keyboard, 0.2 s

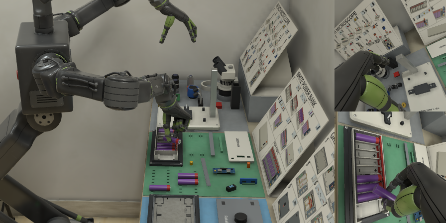R 23 888 1676, -5 97 -24, 62 22 76, 5, tips 15 32 124, 16 60 125, 7 45 63, -10 43 56, -22 42 51. L 42 626 1946, 0 100 0, -98 0 -17, 96, tips 15 12 123, 21 -106 124, 4 -106 125, -13 -107 122, -28 -104 102. Base. Camera 1743, 0 43 90, 100 -1 0

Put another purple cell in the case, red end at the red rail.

R> a6 w24 k1 q13 x5
